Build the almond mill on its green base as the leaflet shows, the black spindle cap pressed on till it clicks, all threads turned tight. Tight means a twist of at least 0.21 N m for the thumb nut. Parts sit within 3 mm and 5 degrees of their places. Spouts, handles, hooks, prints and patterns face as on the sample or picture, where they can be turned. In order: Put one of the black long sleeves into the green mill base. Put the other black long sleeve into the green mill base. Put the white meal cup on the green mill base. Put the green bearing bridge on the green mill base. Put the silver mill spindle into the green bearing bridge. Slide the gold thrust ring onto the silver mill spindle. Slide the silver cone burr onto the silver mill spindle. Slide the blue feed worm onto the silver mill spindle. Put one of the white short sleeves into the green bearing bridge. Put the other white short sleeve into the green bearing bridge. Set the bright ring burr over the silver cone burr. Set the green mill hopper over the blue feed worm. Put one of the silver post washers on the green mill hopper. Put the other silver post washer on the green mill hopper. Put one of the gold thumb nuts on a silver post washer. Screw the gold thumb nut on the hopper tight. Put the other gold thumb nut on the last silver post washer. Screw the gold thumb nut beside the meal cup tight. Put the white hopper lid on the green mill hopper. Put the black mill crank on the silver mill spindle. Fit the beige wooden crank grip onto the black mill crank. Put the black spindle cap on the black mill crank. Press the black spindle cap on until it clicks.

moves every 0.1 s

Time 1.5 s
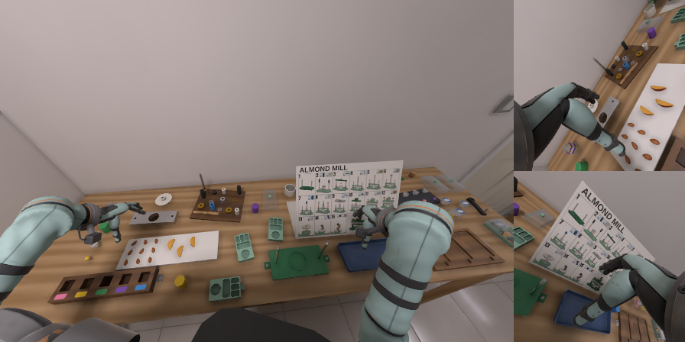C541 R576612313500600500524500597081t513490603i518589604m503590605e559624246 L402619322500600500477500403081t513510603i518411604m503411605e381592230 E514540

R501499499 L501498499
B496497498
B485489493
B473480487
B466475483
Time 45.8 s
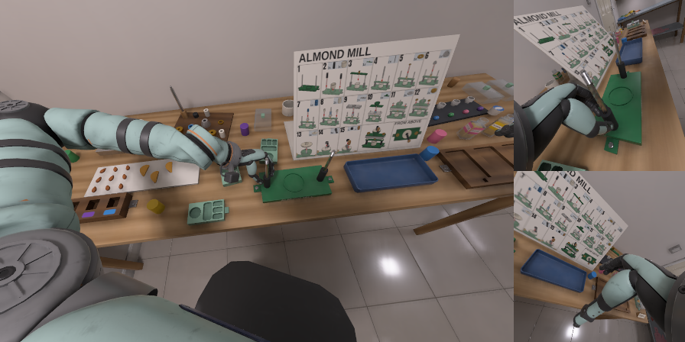C557 R600556291500600500529500596081t513490603i518589604m503590605e630521203 L502601311531592476432504427022t513479605i520443606m505446604e400546306 E517546

L500499499
Lm500498501
hold
hold
L496491502m500499500
L492482506
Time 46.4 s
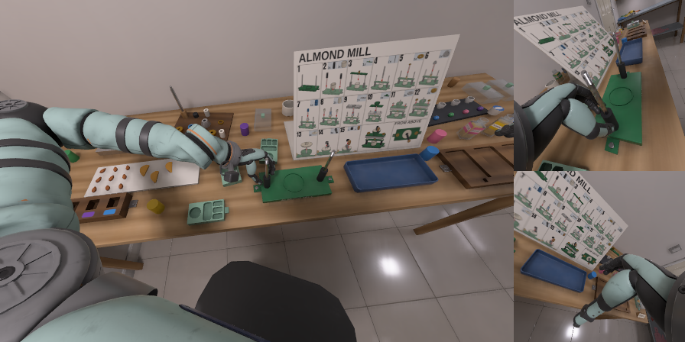C557 R600556291500600500529500596081t513490603i518589604m503590605e630521203 L502600312531592476432504427028t513481604i520440605m505441605e399545305 E517546

L489474509500499499500i500501500
L487470513t500503500i500498500m500497500
L482473523500496501500t500508500i500492500m500491500
L478479533500493501500t500514500i500486500m500486500
L476485538500491501500t500517500i500483500m500483500
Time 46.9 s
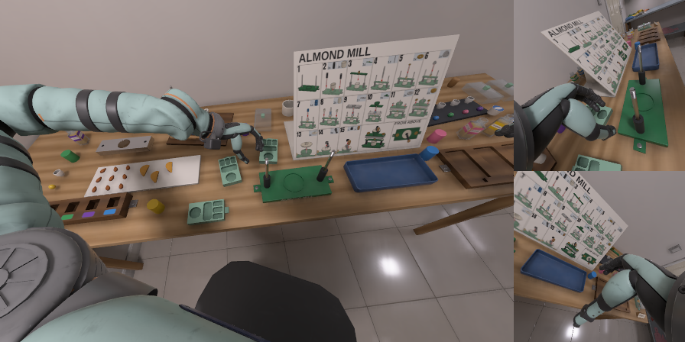C557 R600556291500600500529500596081t513490603i518589604m503590605e630521203 L493587324532592478436504423042t513488605i520433605m505433605e393533298 E517546

L476489540500490502500
L476490541500489502500
L476490541501489501500
L476490541501489501500
L476491540500489502500
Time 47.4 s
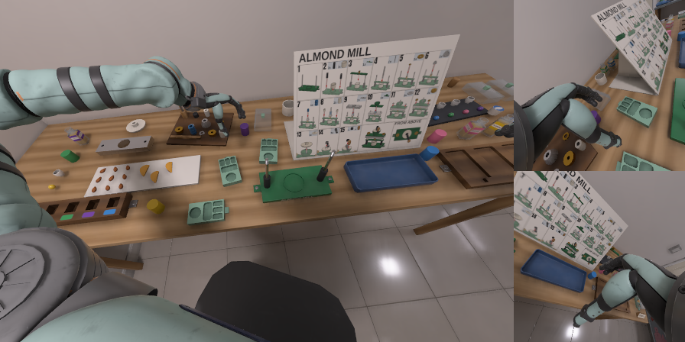C557 R600556291500600500529500596081t513490603i518589604m503590605e630521203 L480582347534593484453502412067t513501604i520421605m505421605e391530295 E517546

L477491538500490502500
L480492534501491502500
L485493526501493501500
L490495517501495501500
L494497508
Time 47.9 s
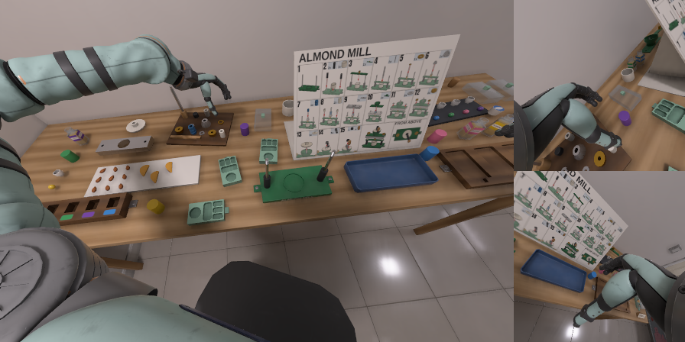C557 R600556290500600500529500596081t513490603i518589604m503590605e630521203 L470578364533594489466501406067t513501604i520421605m505421605e393530297 E517546

hold
hold
hold
hold
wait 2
L501498499
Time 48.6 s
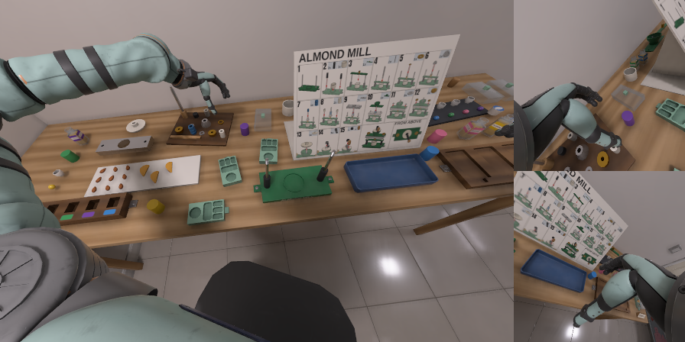C557 R600556290500600500529500596081t513490603i518589604m503590605e630521203 L470578365533594490467502406067t513501604i520421605m505421605e393531297 E517546

hold
hold
hold
B502496500
B507485500
L502499499 B514471500
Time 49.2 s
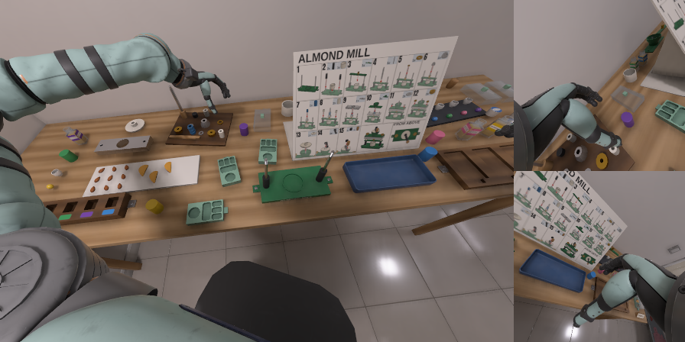C557 R601555291501600500529500596081t513490603i518589604m503590605e632521203 L471578365534594490467502406067t513501604i520421605m505421605e395531298 E517546

B519462500
B520460499
B516467499
B510480500
hold
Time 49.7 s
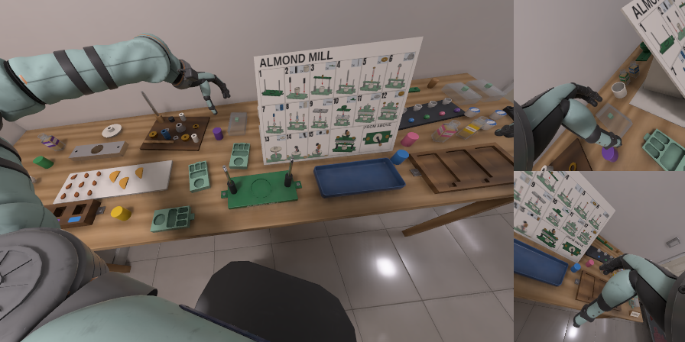C557 R599557290499600500529501596081t513490603i518589604m503590605e626520202 L469578364532594490467501406067t513501604i520421605m505421605e389530296 E517546

hold
hold
hold
hold
hold
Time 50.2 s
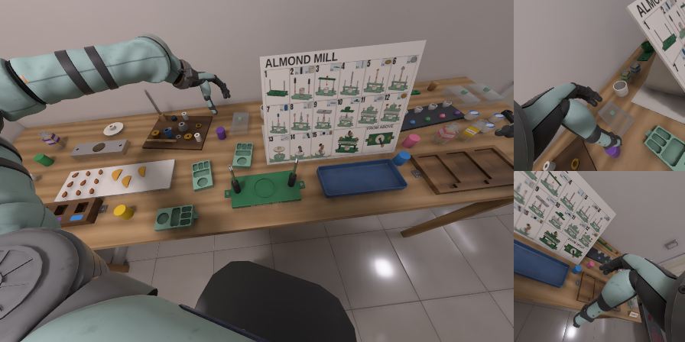C557 R601556291500600500529500596081t513490603i518589604m503590605e630521203 L470578365533594490467502406067t513501604i520421605m505421605e393531297 E517546

hold
hold
hold
hold
L504504510
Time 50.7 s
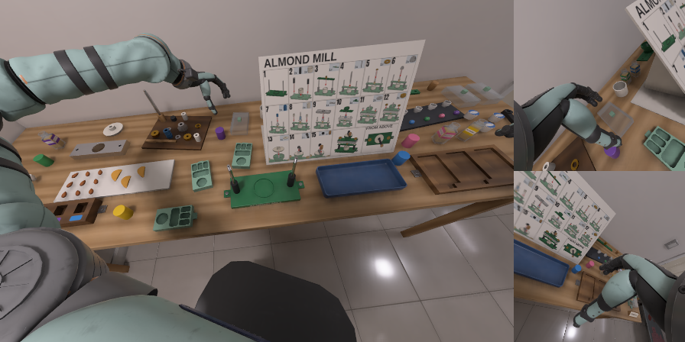C557 R600556290500600500529500596081t513490603i518589604m503590605e630521203 L470578365533594490467502406067t513501604i520421605m505421605e393531297 E517546

L509509521
L512514532
L514517539
L517518540
L520518537
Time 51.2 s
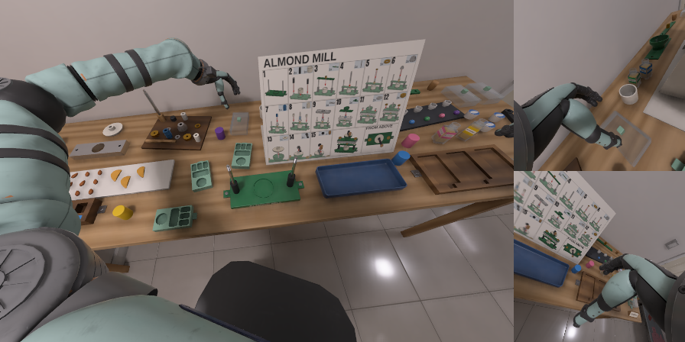C557 R600556290500600500529500596081t513490603i518589604m503590605e630521203 L477587383533594489466501406067t513501604i520421605m505421605e406539310 E517546

L524514526
L528510516
L530507509
L531506504
L532506502
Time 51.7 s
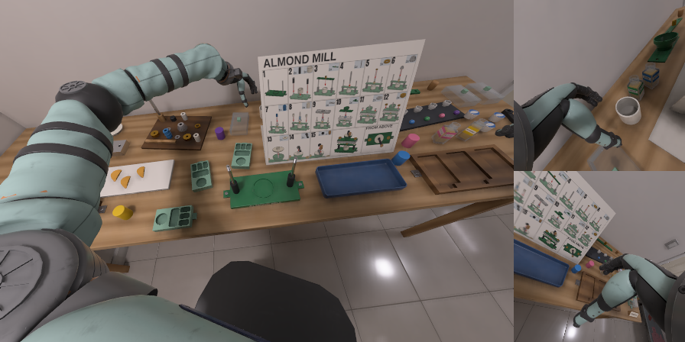C557 R600556290500600500529500596081t513490603i518589604m503590605e630521203 L493594392533594489467501406067t513501604i520421605m505421605e423546318 E517546

L531505503e530503508
L527504502
L521503501
L510501499
L502499499
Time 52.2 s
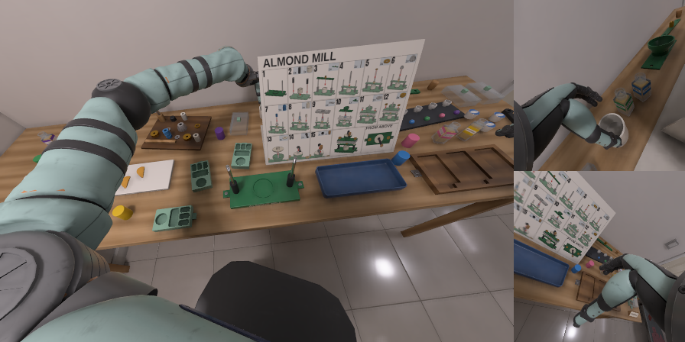C557 R600556290500600500529500596081t513490603i518589604m503590605e629521203 L505596393533594490467501406067t513501604i520421605m505421605e434547320 E517546

hold
hold
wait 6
L499498499
hold
hold
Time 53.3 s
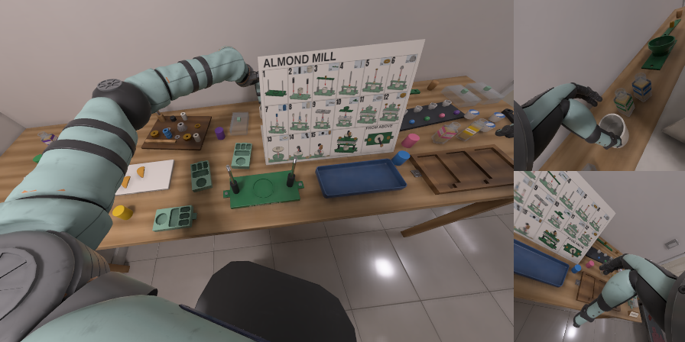C557 R600556290500600500529500596081t513490603i518589604m503590605e630521203 L505596394533594490467502406067t513501604i520421605m505421605e434547320 E517546

L498507498
L498515497501500500500
L499519497
L499519498t500497500i500504500m500503500
L499515499t500495500i500505500m500505500
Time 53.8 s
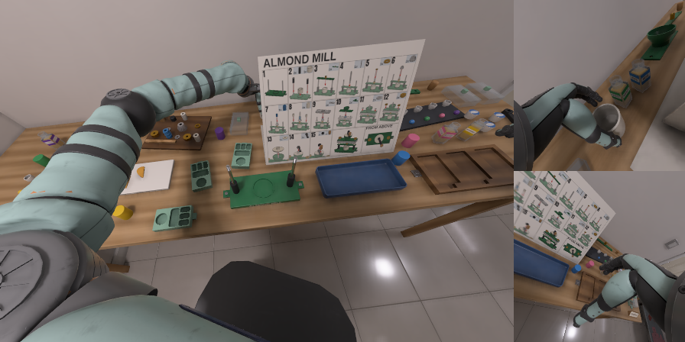C557 R600556290500600500529500596081t513490603i518589604m503590605e630521203 L505606393533594491467502406065t513500604i520423605m505422605e435552320 E517546

L500509499t500495500
L499504498t500491501i499504501m500504500
Lt500498500i500501500m500501500
hold
L499498499t500500499i500501500m500503500
Lt500497500i500505500m500505500
Lt500496500
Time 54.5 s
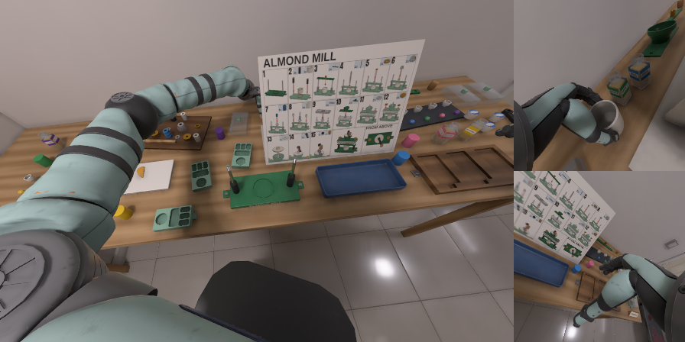C557 R600556290500600500529500596081t513490603i518589604m503590605e630521203 L505608393533594491467502406053t513493604i520428606m505428605e435553320 E517546

Lt500499500i500501500m500501500
Lt500490499i500503500m500504499
Lt501478497i499509499m500510498
Lt502468492i499515498m500515496
Lt502473494i499514498m500514497
Lt502477496i499512499m500513498
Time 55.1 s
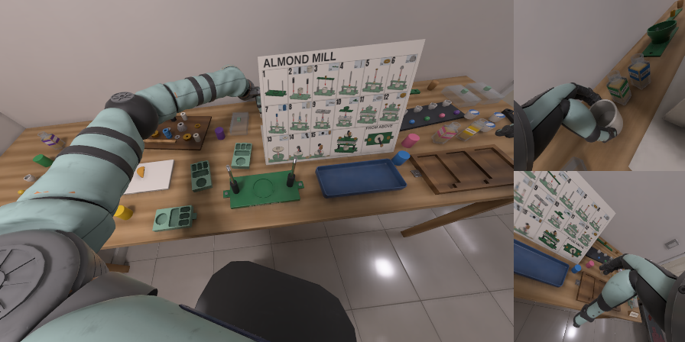C557 R600556290500600500529500596081t513490603i518589604m503590605e630521203 L505608393533594491467502406045t513489604i521431605m505430605e435553320 E517546

Lt501482497i499510499m500510498
Lt501487499i499507500m500508499
L499497499t500492499i499504499m500505499
L499491499t500494500i499503500m500504500
L499483499t500495500i499502500m500503500
L499476498
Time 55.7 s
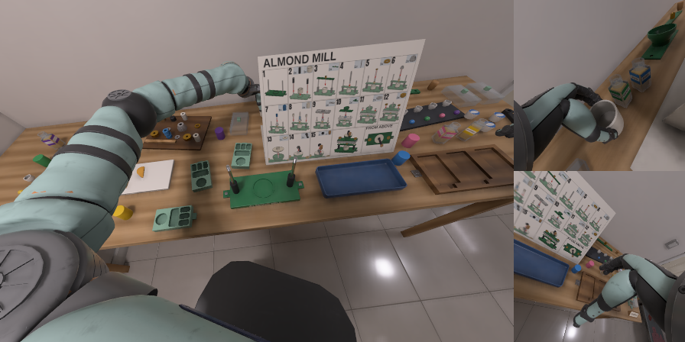C557 R600556290500600500529500596081t513490603i518589604m503590605e630521202 L505604393533594491467502406048t513491605i520430605m505430605e434552320 E517546

L497472497t501491499i499505500m500505499
L487475495t501486498i499507499m500507498
L476481493t501484497i499508499m500508498
L467485492t501485498e472489493
L462489490t501486499i500506500m500507499
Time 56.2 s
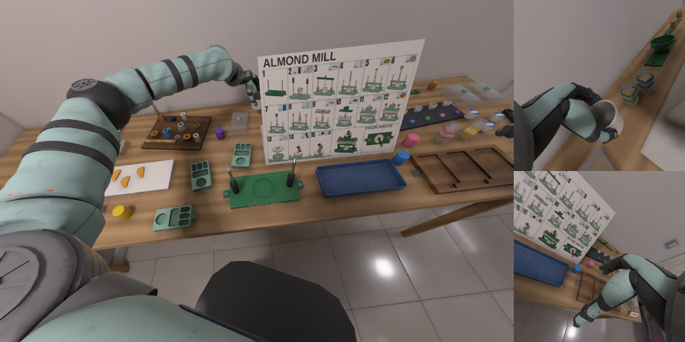C557 R600556290500600500529500596081t513490603i518589604m503590605e630521203 L496593391533594491467503406046t513490604i520431605m505431605e424544318 E517546

L462490490t500488499i500505500m500506499
L463487490t500489499i500504500m500505499
L469477491t500490500
L478465493
L489455494t500491500
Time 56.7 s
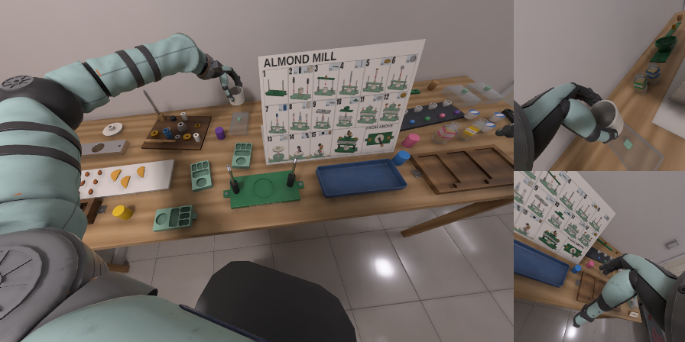C557 R600556290500600500529500596081t513490603i518589604m503590605e630521203 L478583387533594491467503406047t513491605i520431605m505431605e409538311 E517546

L498450491499499500500t501488499i499505500
L506458477499498500500t501485498i499507500m500507499
L511470463500496500500t501480496i499509499m500510498
L513483454500495500500
L515494449500495500500t501483497i499508499m500509499e489484487
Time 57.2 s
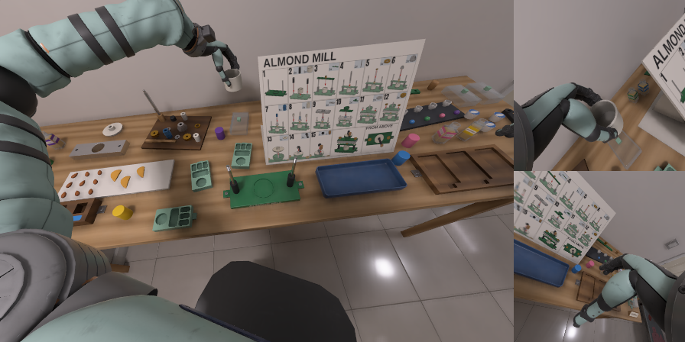C557 R600556290500600500529500596081t513490603i518589604m503590605e630521203 L481564372533594493473503404046t513490605i520431605m505431605e402528305 E517546

L516498447500495500500t500486498i499506499m500507499
L516499447499495500500t500489499i499505500m500505500
L515500447499494500500t500492500i500504500
L516499447499494500500t500493500i500503500m500504500
L516499447499495500500t500493500
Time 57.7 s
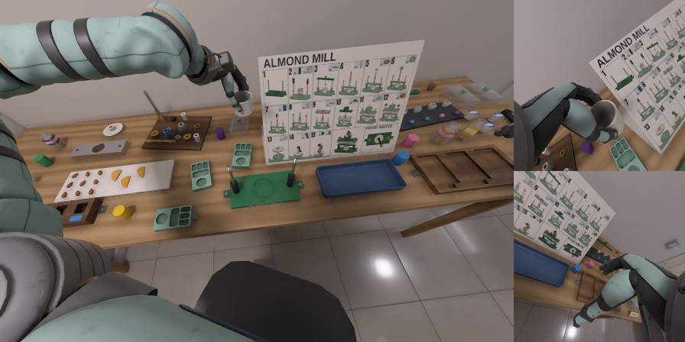C557 R600556291500600500529500596081t513490603i518589604m503590605e630521203 L490564344534594497484503401047t513491605i520431605m505431606e399522301 E517546

L516499447499495500500t500491499i499504500m500505499
L516500447499495500500t501488499i499505500m500506499
L516502449499496500500t501487498i499506499m500507498
L513506462499498501500e524525526
L506506481499499500500e519568530
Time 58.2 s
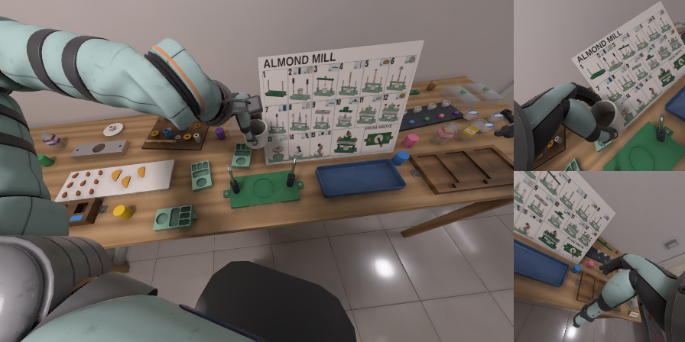C557 R600556291500600500529500596081t513490603i518589604m503590605e630521204 L498565318533594500492503400047t513490604i520431605m505431605e408522308 E517546

L500504494499499499500t500488499m500506499e515576523
L498502498500499499500t500489499i500504500m500505499e513556513
Lt500490499e508527505
L500499498t500491499
hold
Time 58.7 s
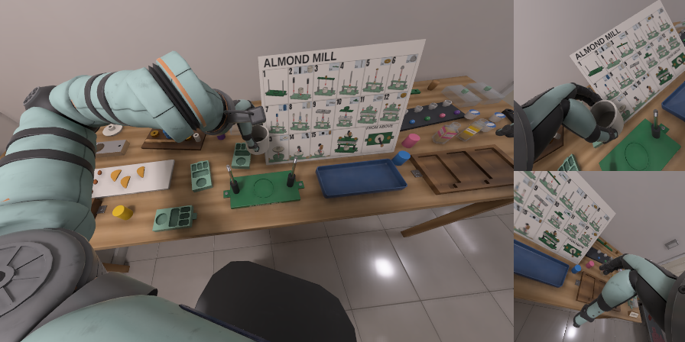C557 R600556290500600500529500596081t513490603i518589604m503590605e630521203 L498566316534594500493503400047t513491604i520431605m505431605e413544313 E517546

Li499504500m501505500
hold
hold
hold
hold
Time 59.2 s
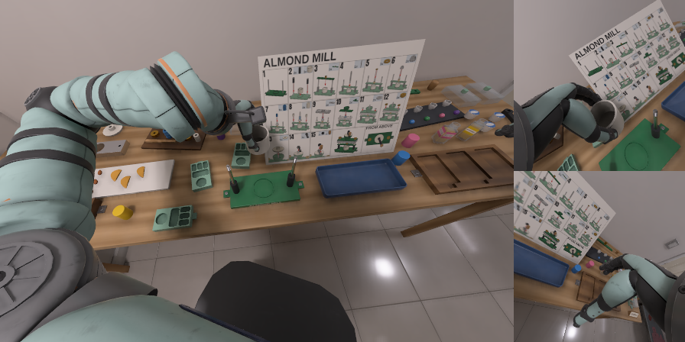C557 R600556290500600500529500596081t513490603i518589604m503590605e630521203 L498567316534594500493502400047t513491604i520431605m506431606e413545313 E517546

L499498500 B499500500
L500498502 B497499500
L500499505 B494498500
L500498507 B491498500
L500498508 B489498500
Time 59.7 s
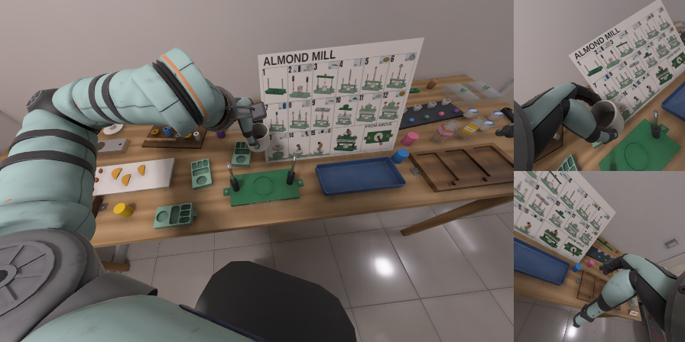C557 R600556290500600500529500596081t513490603i518589604m503590605e630521202 L498567318534594500493502400047t513491604i520431605m506431606e412546313 E517546

L500498510 B488498500
L501498513 B487497500
L501499514 B486497500
L501499513 B486497500
L500498511 B488498500
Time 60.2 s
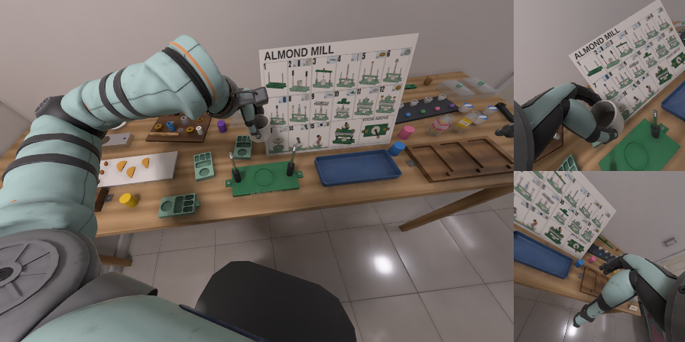C557 R600556290500600500529500596081t513490603i518589604m503590605e630521203 L499567326534594500493502400047t513491604i520431605m506431606e412549313 E517546

L500498510e502509500 B489498500
L500499510e503509501 B490498500
L500499507 B493498500
L500499503 B496499500
hold
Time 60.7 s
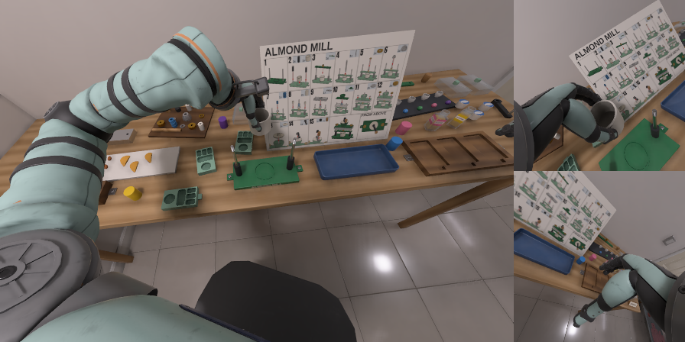C557 R600556291500600500529500596081t513490603i518589604m503590605e630521203 L500566331534594500493502400047t513491604i520431605m506431606e413552314 E517546

hold
hold
hold
hold
L500504496500498500500
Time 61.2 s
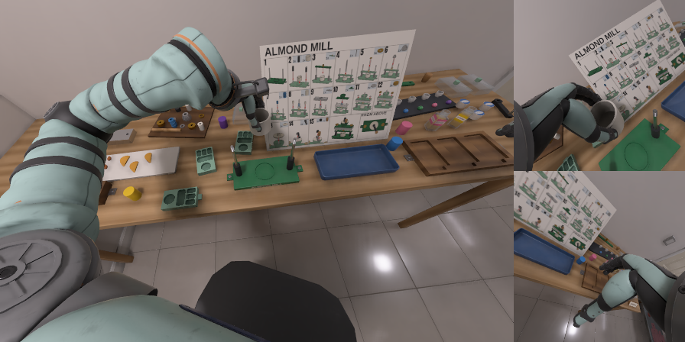C557 R600556290500600500529500596081t513490603i518589604m503590605e630521203 L500566331534594500493502400047t513491604i520431605m506431606e413552313 E517546

L500512494500495500500
L501523492500493500500
L501532490500491500500
L502538489500489500500
L502540488500488500500e513524502
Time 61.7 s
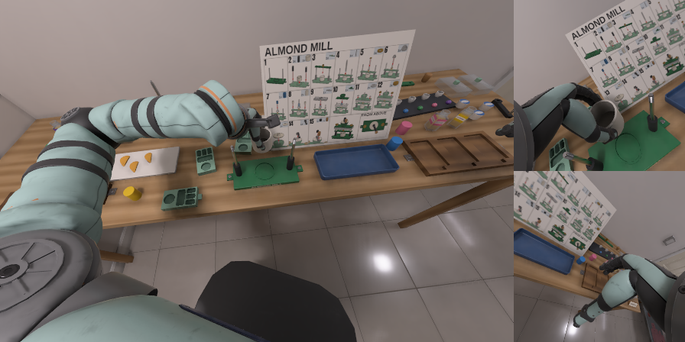C557 R600556290500600500529500596081t513490603i518589604m503590605e630521203 L501582327534594505509502400047t513491604i520431605m506431606e416557314 E517546

L501537489500490500500
L501532491500492500500
L501524493500494500500
L500516496
L499507498
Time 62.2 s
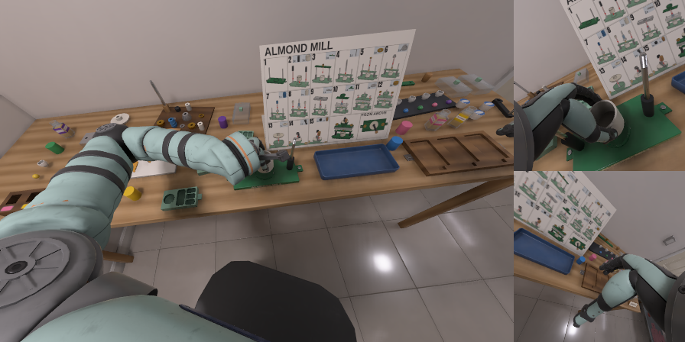C557 R600556290500600500529500596081t513490603i518589604m503590605e630521203 L501598323533594510522502402047t513491604i520431605m506431606e421567314 E517546

hold
hold
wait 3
Lt501491500i500504500m499505499
hold
hold
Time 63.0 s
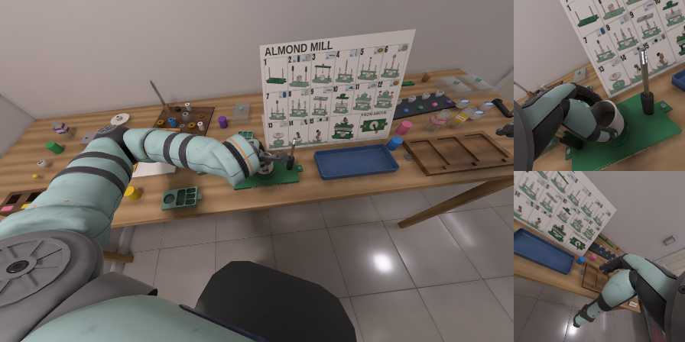C557 R600556290500600500529500596081t513490603i518589604m503590605e630521203 L501598323533594510522502402047t513491605i520431605m505431606e421567313 E517546

L499505500
L498511500t501489499i499505500m500506499
L499511499t501488499
L499507499
L499502499t500488499
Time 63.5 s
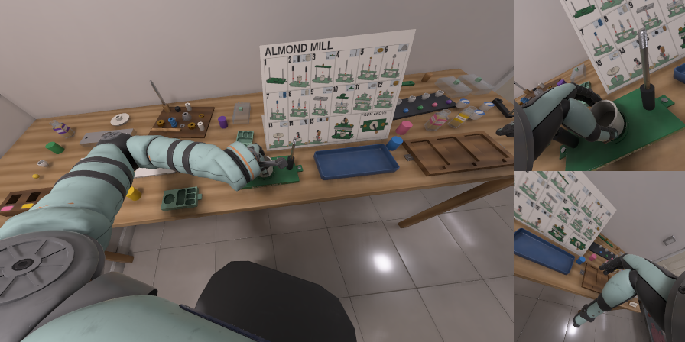C557 R600556290500600500529500596081t513490603i518589604m503590605e630521203 L501604323533594510522502402047t514490605i520431606m505431606e420571312 E517546

hold
hold
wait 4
L501499499
Lt499489499
L501500499
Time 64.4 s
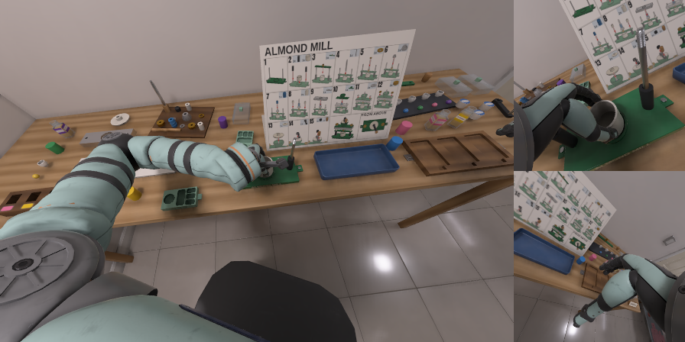C557 R600556290500600500529500596081t513490603i518589604m503590605e630521203 L502604323533594510522502402047t513490605i520431606m505431606e420571312 E517546

Lt500492499i500504500m500504499
L500500498t500497500i500501500m500502500
Lt501501500i500499500m500499500
L499499499t501501500i500499500m500499500
Lt500502500i500498500m500498500
Lt500503500i500497500m500498500
Lm500497500
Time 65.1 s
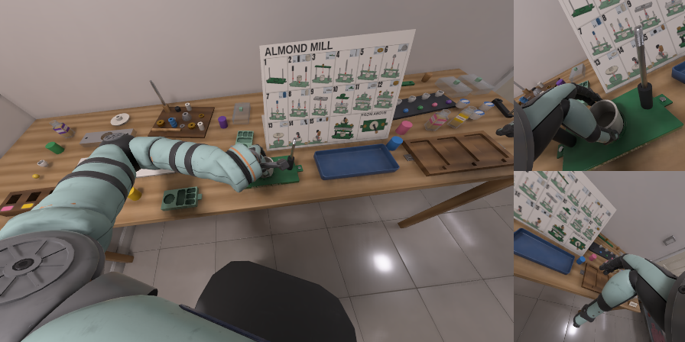C557 R600556290500600500529500596081t513490603i518589604m503590605e630521203 L502604323533594510522502402053t513493605i520428606m505428606e420572312 E517546

Lm500498500
hold
hold
L499489499t499500500
L499479499m501500500
L500470499
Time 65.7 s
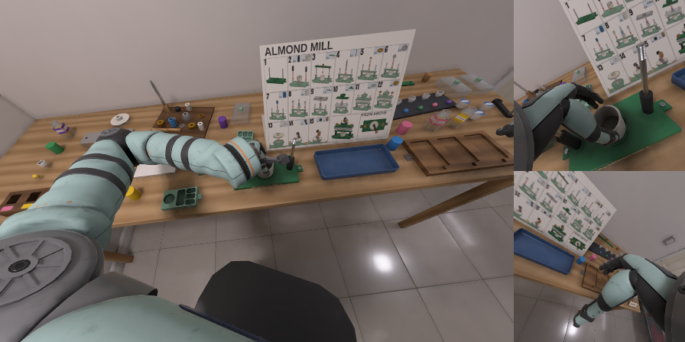C557 R600556290500600500529500596081t513490603i518589604m503590605e630521203 L502598323533594510522502402055t513495605i520427606m505427606e421569313 E517546

L500463499
L498456499500503501500
L497453498500507503500
L496459498501512505500e497475501
L496468498501515506500e493489499
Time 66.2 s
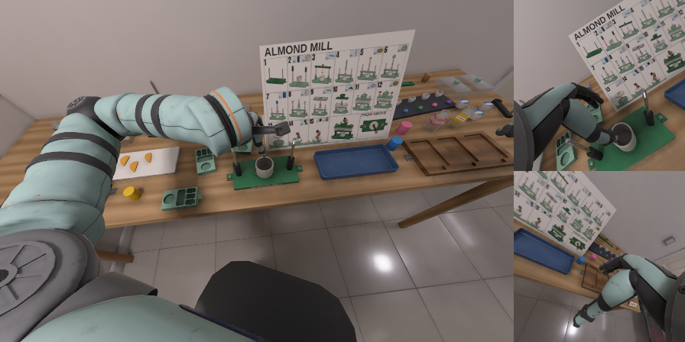C557 R600556290500600500529500596081t513490603i518589604m503590605e630521203 L501576322528596506508504400055t512495605i520427606m506427606e420552317 E517546

L495476498501516507500e493495498
L495481498501516507500
L495483498501516506500
L495483497501516506500
L495483497501516507500
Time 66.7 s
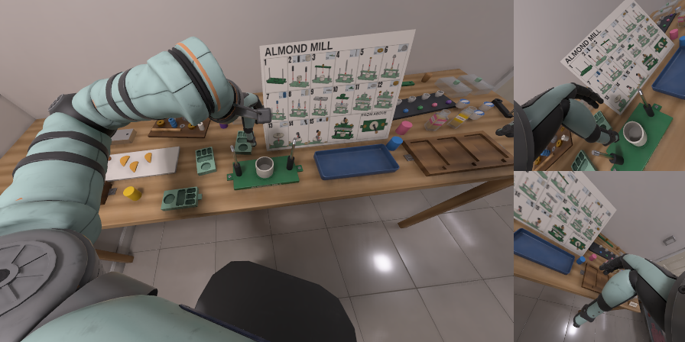C557 R600556290500600500529500596081t513490603i518589604m503590605e630521203 L498566321517599501476505403055t512495605i520427606m506427606e417549315 E517546

L495483497501516507500e499501499
L496483498501516507500
L496483498501516507500
L495484497501515506500
L495485497501514505500
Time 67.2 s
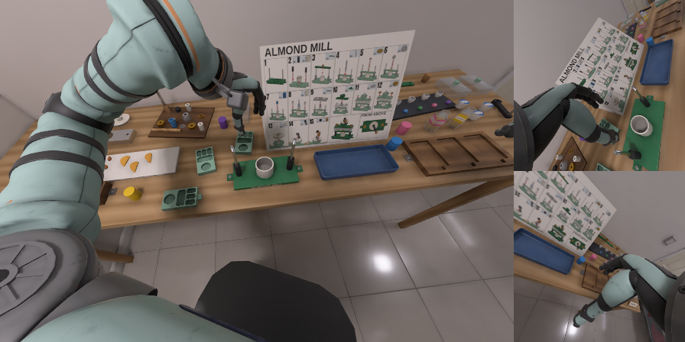C557 R600556291500600500529500596081t513490603i518589604m503590605e630521203 L495558320504600500448502415055t512495605i520427606m506427606e416548315 E517546

L497488498501511504500
L498492498500507503500
L499495498500503502500
L499497499
hold
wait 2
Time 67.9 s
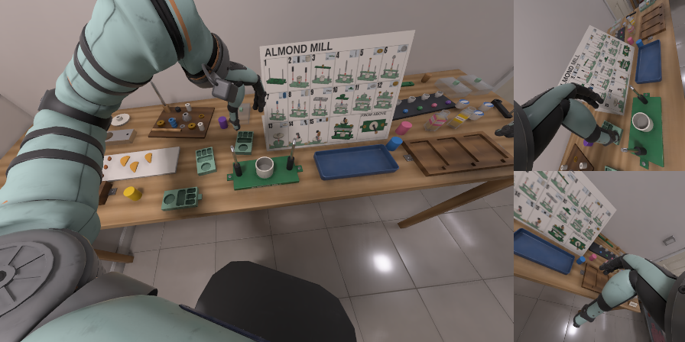C557 R600556290500600500529500596081t513490603i518589604m503590605e630521203 L495555320500600500440500420055t512495605i520427606m506427606e416546315 E517546

B503496503
B508488508
B513480514
B518473519
B523466523
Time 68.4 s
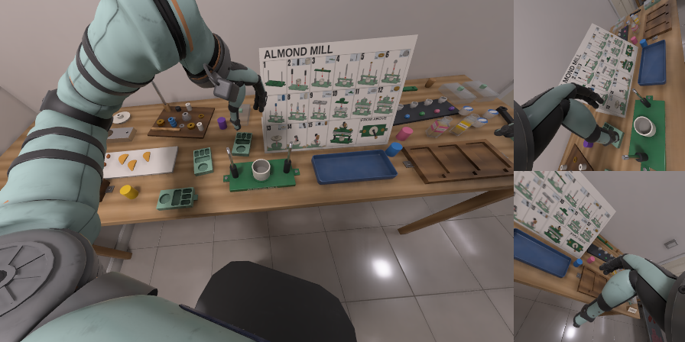C557 R601556291500600500529500596081t513490603i518589604m503590605e631521204 L495556320500600500440500420055t512495605i520427606m506427606e417546316 E517546

B528460527
B532455532
B535452535
B537449536
B538446537
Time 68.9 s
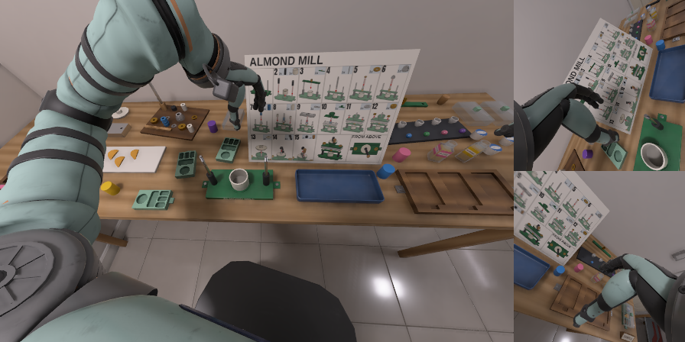C557 R600556291500600500529500596081t513490603i518589604m503590605e630521204 L495555320500600500440500420055t512495605i520427606m506427606e416546315 E517546

B538445539
B538447538
B537449536
B535451535
B532454532
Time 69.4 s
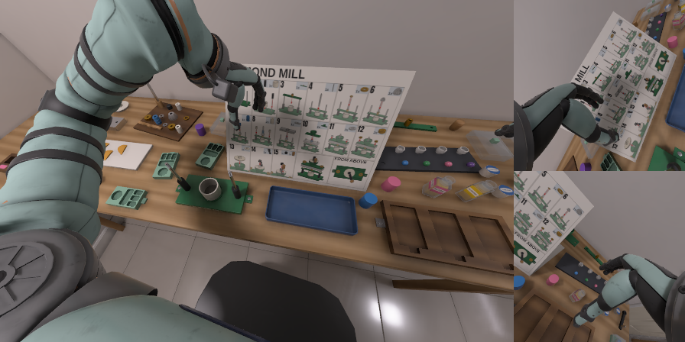C557 R600556291500600500529500596081t513490603i518589604m503590605e629521203 L494555320500600500440500420055t512495605i520427606m506427606e415546315 E517546

B529459528
B524466524
B519473520
B514479515
B509487509
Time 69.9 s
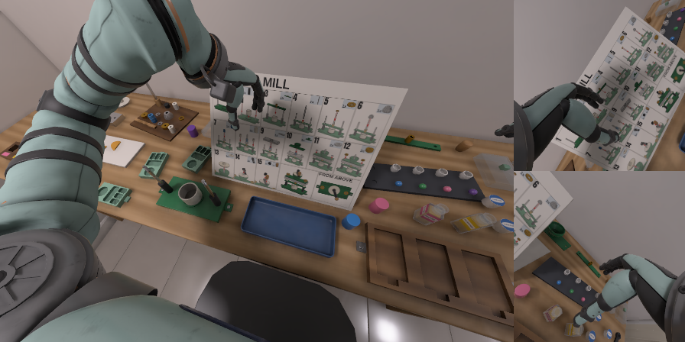C557 R600556290500600500529500596081t513490603i518589604m503590605e629521203 L494555320500600500440500420055t512495605i520427606m506427606e414546314 E517546

hold
hold
hold
hold
hold
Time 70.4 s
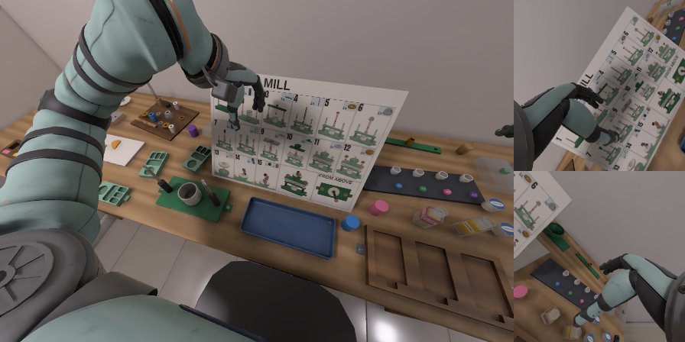C557 R600556290500600500529500596081t513490603i518589604m503590605e630521203 L495555320500600500440500420055t512495605i520427606m506427606e417546315 E517546

hold
hold
hold
hold
hold
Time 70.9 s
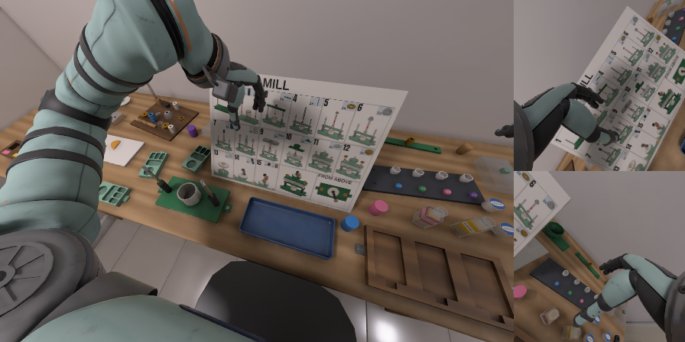C557 R600556290500600500529500596081t513490603i518589604m503590605e630521203 L495555320500600500440500420055t512495605i520427606m506427606e416546315 E517546

Ri501500500
Rm501500500
Ri502500500m502500500
hold
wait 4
R503504508500499500500t500505501i500492501m500494500 L494489501
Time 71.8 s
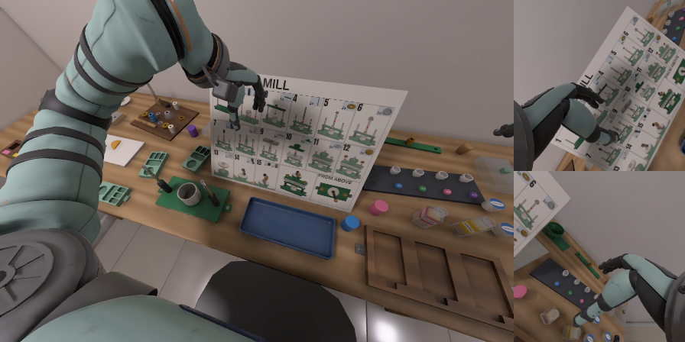C557 R600556290500600500529500596081t513490603i520589604m505590605e630521203 L495555320500600500440500420055t512495605i520427606m506427606e416546315 E517546

R507510518500498500500t500511501i500486501m500489500 L487481504
R510515528501496500500t500512501i500486501m500488500 L473487510
R513519535502495500500t500513500i500489500m500488500 L458498515e467517481
R513521538502495499500t500511500i500489500m500488500 L450505518e463526476
R514521539501495499500t500512500i500489500m500488500 L449507518e467526474
